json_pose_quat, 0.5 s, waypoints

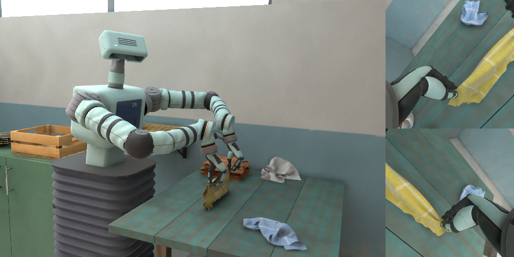R 497 -37 906, -31 0 -95, 95 -2 -31, 0, tips 13 30 105, 18 41 105, 3 41 106. L 501 173 908, -30 0 -95, -95 7 30, 0, tips 13 -34 105, 19 -44 106, 4 -42 105. Base. Camera 931 -1255 1324, -39 91 -16, 92 40 3
{"right": {"position": [0.497, -0.037, 0.906], "rotation": [0.112, -0.706, -0.690, 0.111], "gripper": 0.000, "thumb": [0.013, 0.030, 0.105], "index": [0.018, 0.041, 0.105], "middle": [0.003, 0.041, 0.106]}, "left": {"position": [0.501, 0.173, 0.908], "rotation": [0.114, 0.673, -0.724, -0.103], "gripper": 0.000, "thumb": [0.013, -0.034, 0.105], "index": [0.019, -0.044, 0.106], "middle": [0.004, -0.042, 0.105]}, "base": [0.000, 0.000, 0.000]}

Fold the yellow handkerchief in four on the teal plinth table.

{"right": {"position": [0.530, -0.038, 0.879], "rotation": [0.140, -0.701, -0.686, 0.136], "thumb": [0.013, 0.040, 0.102], "index": [0.017, 0.034, 0.102], "middle": [0.003, 0.038, 0.104]}, "left": {"position": [0.533, 0.172, 0.881], "rotation": [0.140, 0.668, -0.719, -0.129], "thumb": [0.013, -0.045, 0.102], "index": [0.017, -0.036, 0.103], "middle": [0.003, -0.039, 0.104]}}
